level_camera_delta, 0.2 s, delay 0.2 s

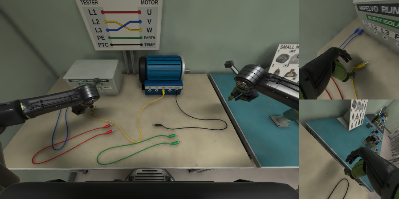R 438 442 357, -2 100 7, 95 0 30, 21, tips 15 29 124, 24 65 125, 7 65 125, -10 40 66, -22 39 60. L -360 536 343, -3 100 7, 99 3 -9, 42, tips 15 -18 125, 24 -75 125, 6 -76 125, -10 -40 66, -22 -39 60. Base. Head 0 52. Camera 584, 0 79 62, 100 0 0

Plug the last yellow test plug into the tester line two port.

R500500500500500500501t500500500i500500500m500500500r500501499l500500500 L506498509500510500484t500494500i500509500m500509500r500500500l500500500 B500500500
